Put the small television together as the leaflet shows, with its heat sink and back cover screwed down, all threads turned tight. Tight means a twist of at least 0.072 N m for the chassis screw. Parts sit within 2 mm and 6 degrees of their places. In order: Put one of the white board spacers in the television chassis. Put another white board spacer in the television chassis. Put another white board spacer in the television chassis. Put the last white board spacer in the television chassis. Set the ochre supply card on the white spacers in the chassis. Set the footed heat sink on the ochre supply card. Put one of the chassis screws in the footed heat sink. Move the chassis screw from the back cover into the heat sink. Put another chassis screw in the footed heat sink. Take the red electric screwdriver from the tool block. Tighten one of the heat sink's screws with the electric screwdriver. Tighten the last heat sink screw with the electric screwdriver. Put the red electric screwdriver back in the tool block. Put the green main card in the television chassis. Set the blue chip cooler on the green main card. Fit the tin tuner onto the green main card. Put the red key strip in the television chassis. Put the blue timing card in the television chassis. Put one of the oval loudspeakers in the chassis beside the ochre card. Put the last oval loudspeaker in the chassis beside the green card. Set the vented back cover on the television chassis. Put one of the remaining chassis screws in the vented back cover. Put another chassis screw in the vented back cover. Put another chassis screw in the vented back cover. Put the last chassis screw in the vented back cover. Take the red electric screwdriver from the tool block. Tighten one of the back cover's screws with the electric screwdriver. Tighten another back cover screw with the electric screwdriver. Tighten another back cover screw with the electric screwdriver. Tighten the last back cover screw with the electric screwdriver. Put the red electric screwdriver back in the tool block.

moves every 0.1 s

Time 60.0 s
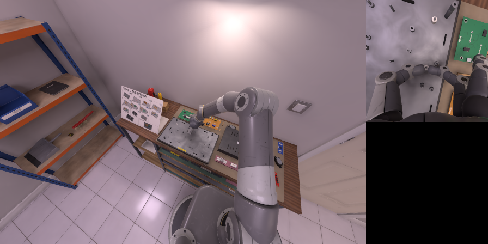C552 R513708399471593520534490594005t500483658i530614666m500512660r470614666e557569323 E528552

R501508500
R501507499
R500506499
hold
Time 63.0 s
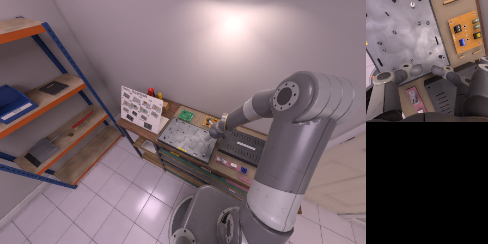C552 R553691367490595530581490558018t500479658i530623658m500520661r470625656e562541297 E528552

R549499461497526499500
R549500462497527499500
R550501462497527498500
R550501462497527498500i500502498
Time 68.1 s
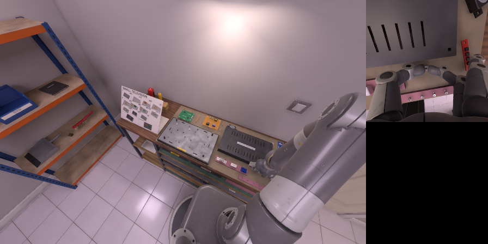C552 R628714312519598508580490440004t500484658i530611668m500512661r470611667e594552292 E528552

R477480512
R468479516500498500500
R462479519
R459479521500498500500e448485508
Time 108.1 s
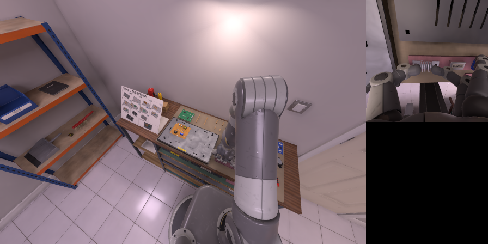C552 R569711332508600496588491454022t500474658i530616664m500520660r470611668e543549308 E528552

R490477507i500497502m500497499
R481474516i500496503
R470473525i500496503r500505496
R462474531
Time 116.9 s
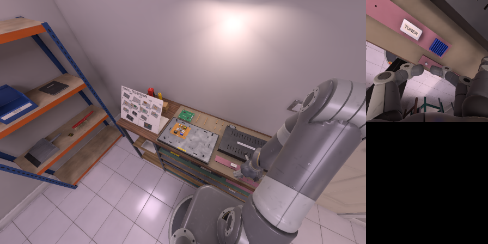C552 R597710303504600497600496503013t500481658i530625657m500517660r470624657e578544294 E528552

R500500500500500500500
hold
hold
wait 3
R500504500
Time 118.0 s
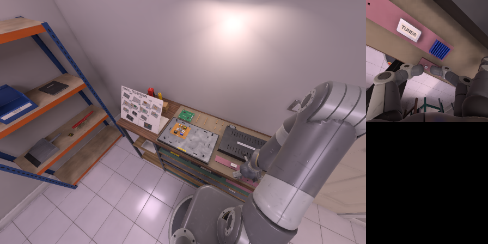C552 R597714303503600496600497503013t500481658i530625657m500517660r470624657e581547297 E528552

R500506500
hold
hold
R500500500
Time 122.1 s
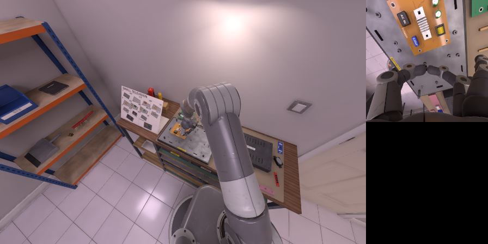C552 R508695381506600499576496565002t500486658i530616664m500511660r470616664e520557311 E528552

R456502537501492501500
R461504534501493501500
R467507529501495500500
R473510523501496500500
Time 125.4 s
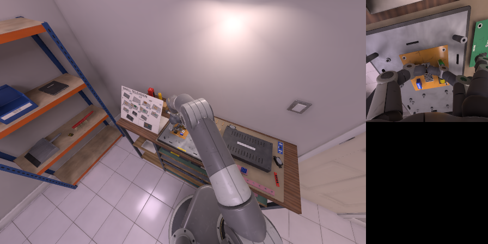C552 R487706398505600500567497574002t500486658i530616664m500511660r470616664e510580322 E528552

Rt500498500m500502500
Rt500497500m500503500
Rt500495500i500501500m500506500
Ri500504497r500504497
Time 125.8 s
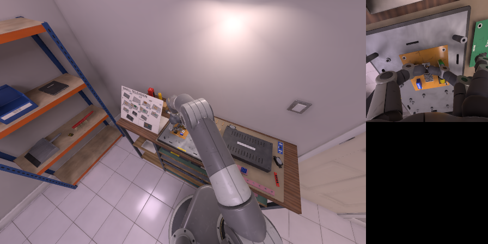C552 R487706398505600500567497574006t500483658i530616664m500513660r470616664e510580322 E528552

Ri500506495r500507495
Ri500505495r500507494
Ri500505496r500505496
hold
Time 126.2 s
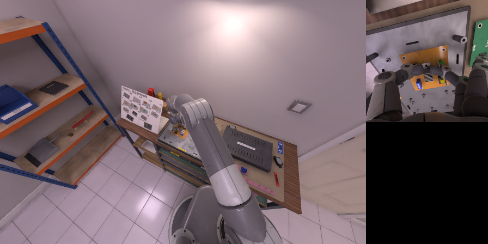C552 R487706398505600500567497574012t500481658i530618663m500517660r470622659e510580322 E528552

Ri500505496r500502498
Ri500505496
R500499500
R500498500
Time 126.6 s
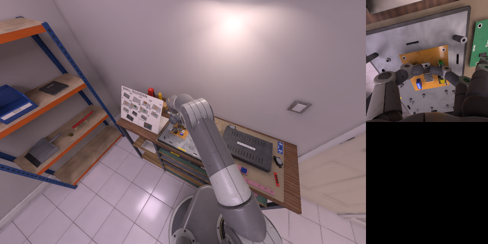C552 R487706398505600500567497574012t500481658i530623659m500517660r470624657e510580322 E528552

R500497500i500502498
R501497500
R501498500
Ri500503497
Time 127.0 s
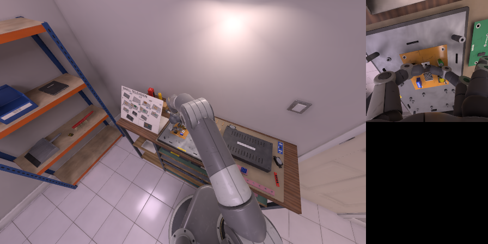C552 R488705399505600500567497574012t500481658i530623659m500517660r470624657e510580322 E528552

R500499500
hold
hold
R501492499500503500500t500492500m500508500
R503485498500506500500t500489500m500511500
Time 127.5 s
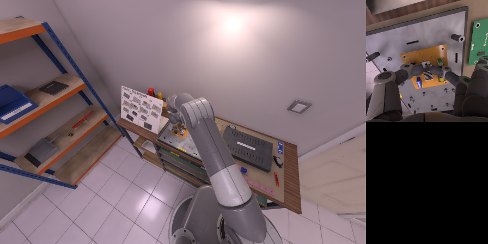C552 R488704398505600500569497573014t500480658i530622659m500518660r470624657e510579321 E528552

R504487498501512500500
R504494497501520500500t500494500
R504498497500526501500
R505499497500529501500
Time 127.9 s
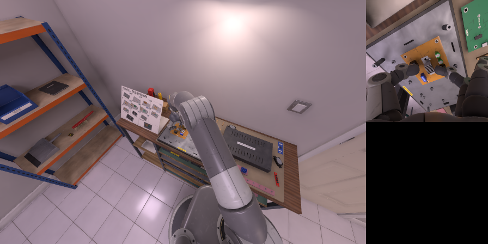C552 R489700397504600499586497550033t500471658i530622659m500527661r470624657e510576319 E528552

R506500497501531500500
R505500497501531500500
R504500497501531500500
R506500498501531500500
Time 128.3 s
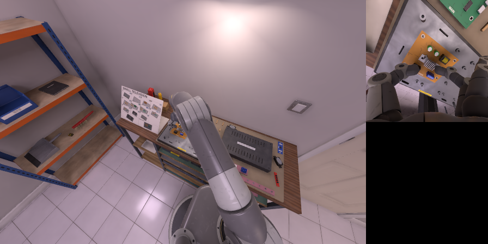C552 R492700396504600499600497504034t500470658i530622659m500527661r470624657e507575317 E528552

R506500497501529500500
R505501497500528500500
R504501497500524500500
R504502498501519499500
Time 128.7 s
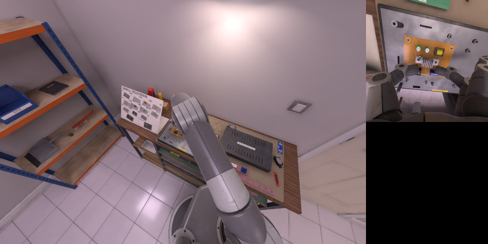C552 R494700395503600498593497462034t500470658i530622659m500527661r470624657e504575316 E528552

R503501499501511499500
R501500499500503500500
hold
hold
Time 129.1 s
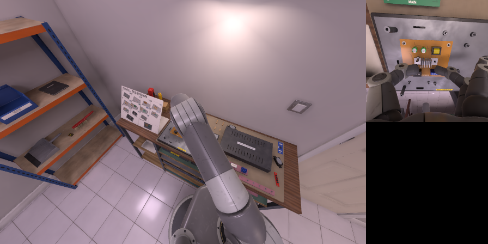C552 R495701395503600499588497453034t500470658i530622659m500527661r470624657e503575315 E528552

hold
hold
hold
R500505499
R499509499
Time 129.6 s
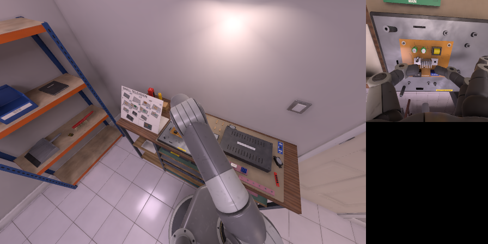C552 R494702394503600499588496454034t500470658i530622659m500527661r470624657e503575315 E528552

R499510499
R500509499
R500507499
R500505500
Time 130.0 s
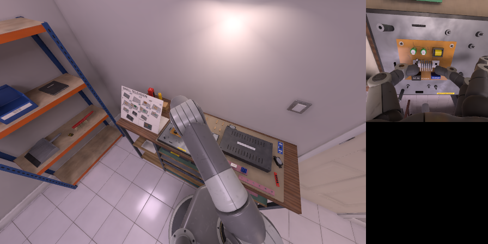C552 R494706394503600499589496454034t500470658i530622659m500527661r470624657e502578316 E528552

R500503500
hold
hold
hold
Rt500507500i500502498m500494500
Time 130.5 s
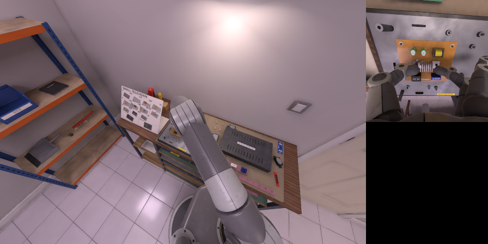C552 R494706394503600499588497454034t500470658i530622659m500527661r470624657e502578317 E528552

hold
hold
Rm500494500
Rt500499499m500498499r500500501
Ri500500499m500496498r500496503
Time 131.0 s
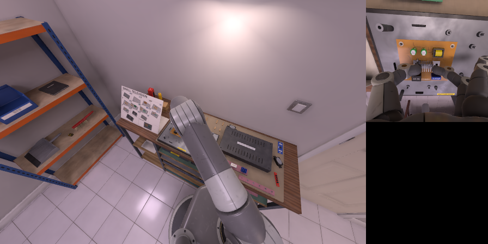C552 R494706394503600499588497454024t500475658i530621660m500522661r470625657e502578317 E528552

Ri500498501r500494505
Rt500502499i500498502m500496498r500493506
Ri500499500m500497499r500494504
Ri500501499r500494505
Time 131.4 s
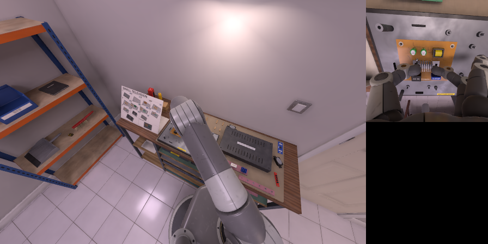C552 R494706394503600499588497454023t500474658i530615665m500520660r470616663e502578317 E528552

Rr500493505
R500500500501500501500
R501498499502500502500
R501497499504500503500
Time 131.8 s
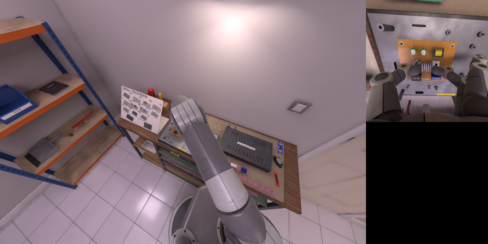C552 R494706394501600501589499454022t500475658i530613667m500520660r470611667e503577316 E528552

R501496499506500503500
R502494498508499503500
R501492497509499503500
R501490497508500503500
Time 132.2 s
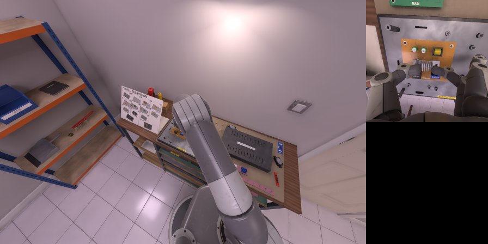C552 R494703393496599513589509455022t500475658i530613667m500520660r470611667e505569313 E528552

R501488498507500503500
R501490499505500502500
hold
hold
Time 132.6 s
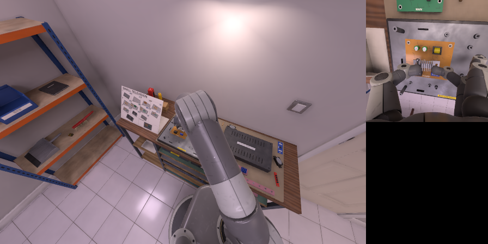C552 R495700393494598519589514456022t500475658i530613667m500520660r470611667e507563310 E528552

hold
hold
hold
hold
hold
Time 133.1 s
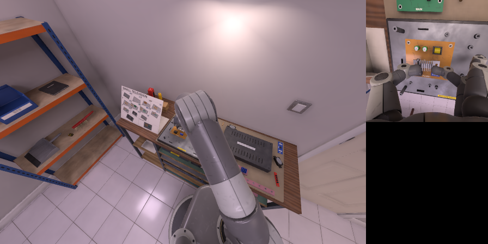C552 R495700393494598519589514456022t500475658i530613667m500520660r470611667e507563310 E528552

R503493499
R508487498
R517485495
R527488493
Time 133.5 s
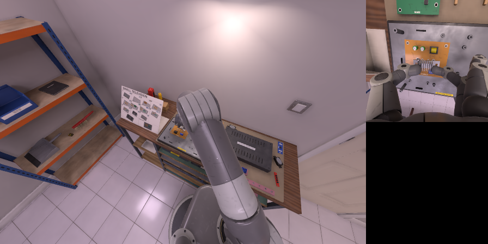C552 R498696392494598519588514455022t500475658i530613667m500520660r470611667e510560308 E528552

R536490491e525483497
R541491490
R543492489
R544494488
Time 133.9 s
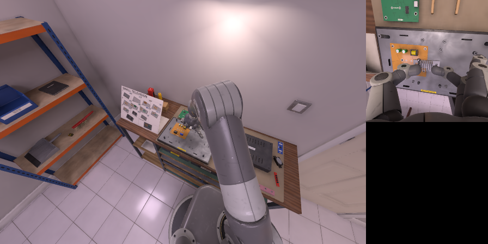C552 R515692388494598519589514456022t500475658i530613667m500520660r470611667e521552306 E528552

R544497488
R545498489
R545498489
R544499488
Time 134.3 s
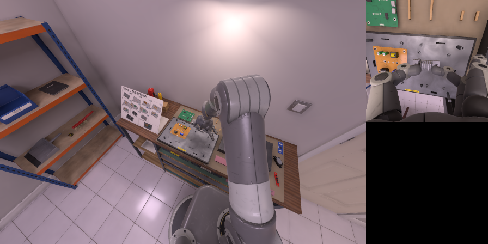C552 R535690382494598519589514456022t500475658i530613667m500520660r470611667e533548305 E528552

R544500488500500501500
R545500488
R546500489
R544500489
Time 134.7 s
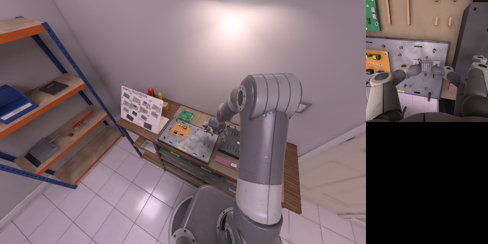C552 R553691378493598519588515456022t500475658i530613667m500520660r470611667e546545304 E528552

R544500488
R545501488
R545503488
R544504489
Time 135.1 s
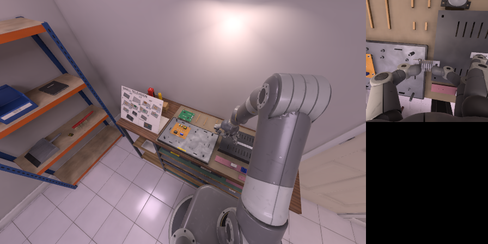C552 R575691372493598519588515456022t500475658i530613667m500520660r470611667e558545303 E528552

R543505489
R542506489
R540507490
R536508491
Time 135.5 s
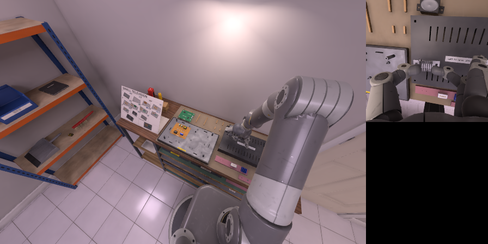C552 R593694367493598519588515456022t500475658i530613667m500520660r470611667e570547302 E528552

R530508492
R525507493
R520506495
R515505496
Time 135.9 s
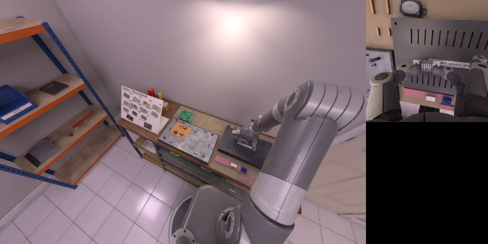C552 R604697364493598519588515456022t500475658i530613667m500520660r470611667e577550302 E528552

R508503498
hold
hold
R499499500500500501500
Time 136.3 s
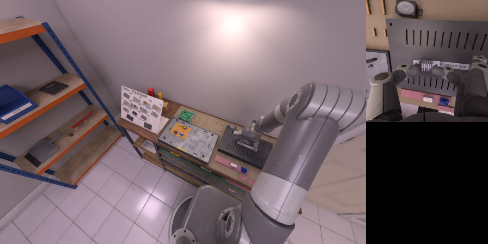C552 R607698363493598519588515456022t500475658i530613667m500520660r470611667e579551302 E528552

hold
hold
hold
hold
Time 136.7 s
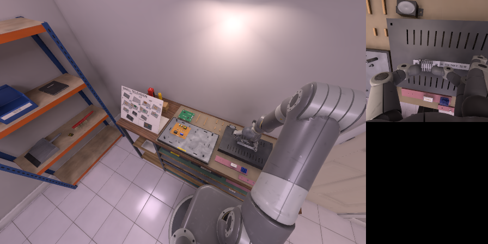C552 R607698363492598519588516456022t500475658i530613667m500520660r470611667e579551302 E528552

hold
R500504500498501497500
R499508501495501494500
R497508502493501492500
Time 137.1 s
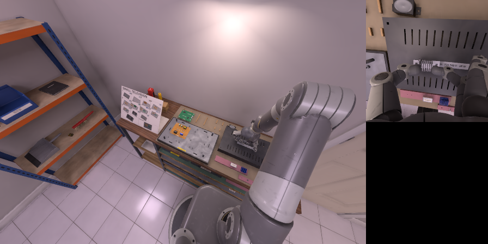C552 R607700363496599515588511455022t500475658i530613667m500520660r470611667e575552305 E528552

R497506502492501491500
R497503501492501489500
R497501502492500488500
R496499503492500488500e459512516
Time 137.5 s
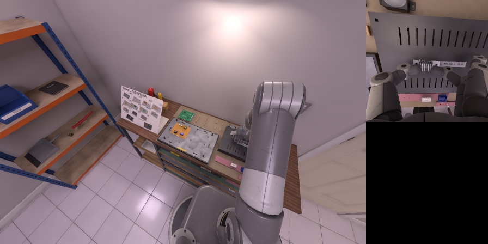C552 R606701364511599504588492453022t500475658i530613667m500520660r470611667e559556313 E528552

R496499502491501489500
R496498503491501489500
R495498503492500488500
R495498503493500488500
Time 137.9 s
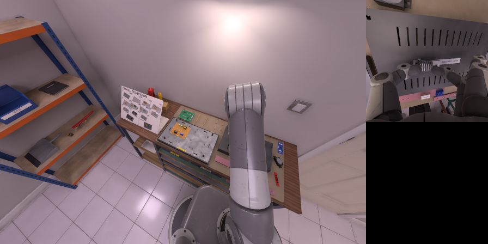C552 R605700365527596491585472455022t500475658i530613667m500520660r470611667e541562319 E528552

R496498502494500490500
R499498501497500494500
hold
Rt500503499m500498500
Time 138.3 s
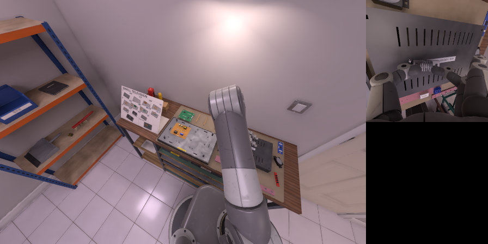C552 R604700365537592486581461456022t500475658i530613667m500520660r470611667e533567321 E528552

hold
hold
hold
hold
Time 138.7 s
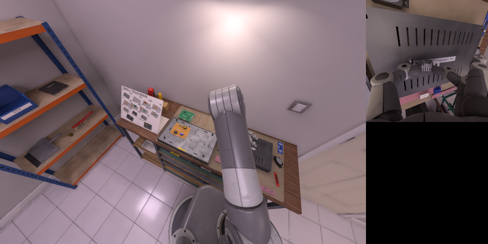C552 R604700365537592486581461457022t500476658i530613667m500521661r470611667e533567321 E528552

hold
hold
R499491500
R495482501
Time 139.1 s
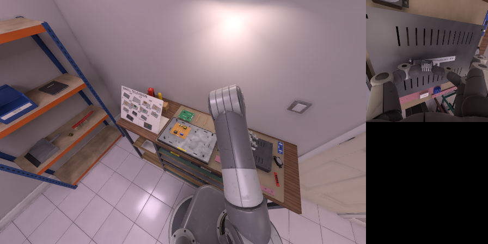C552 R604698365536592486581461457022t500476658i530613667m500521661r470611667e532566320 E528552

R482481504500500501500
R467484508501500502500
R453488512501500503500
R445491514502500505500
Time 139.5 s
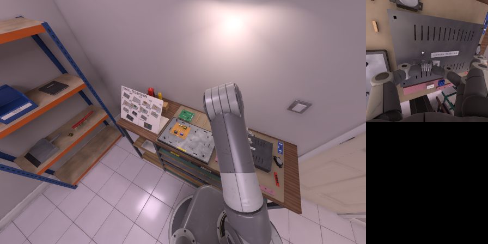C552 R593692368534593487582464456022t500476658i530613667m500521661r470611667e526561316 E528552

R442494515502500506500
R441496515503500506500m500496498
R440498515503500507500
R440499516503500507500
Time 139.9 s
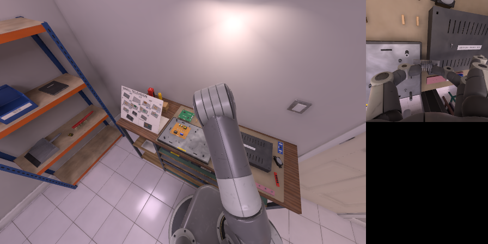C552 R564689376525596492585474455022t500476658i530613667m500521661r470611667e519558311 E528552

R441499515503500508500
R441500515503500508500
R441501515503500507500
R441503515503500507500
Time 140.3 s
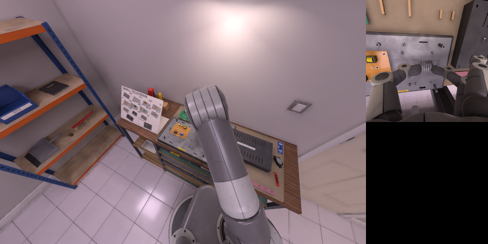C552 R537689383515599496587485454022t500476658i530613667m500521661r470611667e513559310 E528552

R441506515503499508500
R444508515503500507500
R448511514503500506500
R453514512503500505500
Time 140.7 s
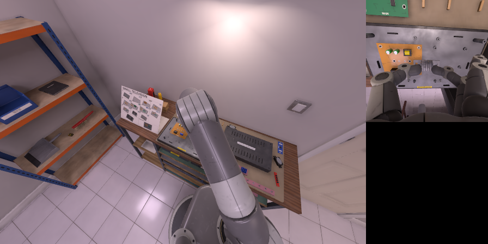C552 R512693390506600500588495454022t500476658i530613667m500521661r470611667e507564311 E528552

R460514510503500504500
R468513508502500504500
R476512506
R482509505501500502500
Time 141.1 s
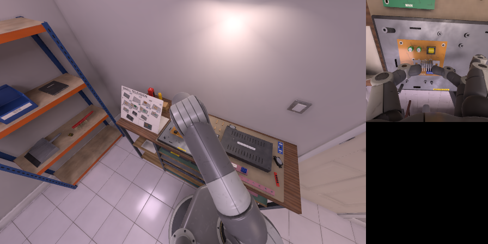C552 R497699394501600502588500453022t500476658i530613667m500521661r470611667e503571313 E528552

R490505502
hold
hold
hold
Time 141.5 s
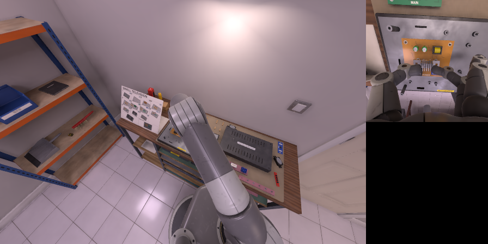C552 R494700394500600503588502453022t500476658i530613667m500521661r470611667e502572313 E528552

hold
hold
hold
R500502501500500499500
R500504501499500498500
